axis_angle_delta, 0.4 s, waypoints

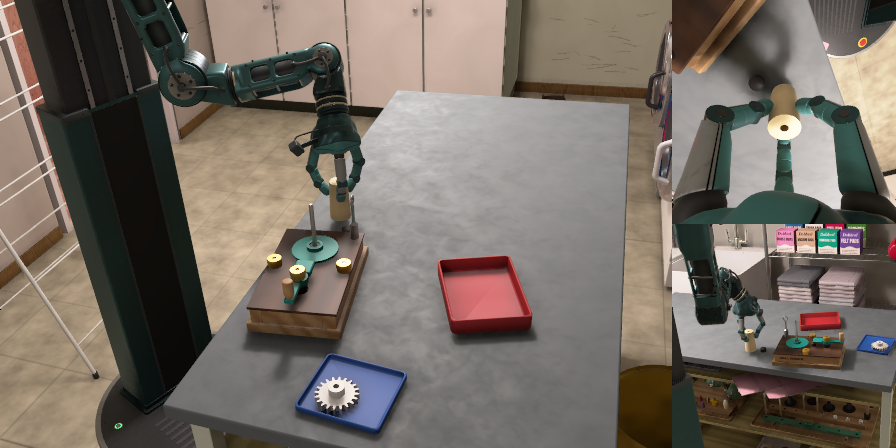R 374 195 76, 0 -1 -100, -79 61 -1, 31, tips 0 -23 152, 21 12 152, -21 12 152. Base. Camera 1242 -671 747, -61 60 -52, 73 68 -7

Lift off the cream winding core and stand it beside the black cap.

position: 0.0 0.0 -1.5; rotation: 0.98 -0.21 -0.03 0.3; gripper: 1.6; thumb: 0.0 1.2 -0.5; index: -1.6 -0.9 -0.8; middle: 1.5 -0.9 -0.7
base: 0.0 0.0 0.0
